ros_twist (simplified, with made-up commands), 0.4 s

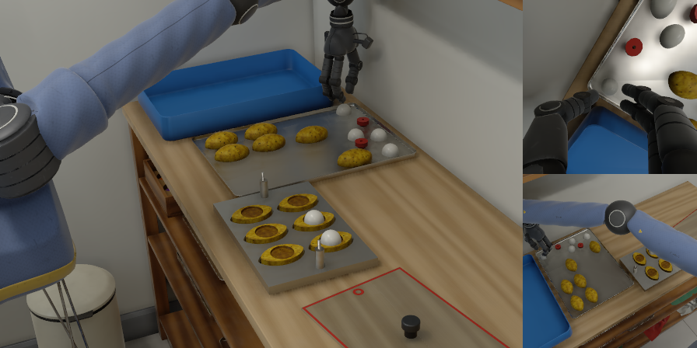R 997 143 69, 0 0 -100, -92 -39 0, 37, tips 0 -30 177, 15 29 179, -15 29 178. Base. Camera -161 -1623 958, 40 79 -47, 87 -48 -6

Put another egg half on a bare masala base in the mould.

twist: {linear: {x: 0.000, y: -0.003, z: -0.030}, angular: {x: 0.00, y: 0.00, z: -0.15}}
gripper: {position: 0.037}
thumb: {thumb_x: 0.000, thumb_y: 0.000, thumb_z: 0.000}
index: {index_x: 0.000, index_y: 0.000, index_z: 0.000}
middle: {middle_x: 0.000, middle_y: 0.000, middle_z: 0.000}
cmd_vel: {linear: {x: 0.000, y: 0.000}, angular: {z: 0.000}}
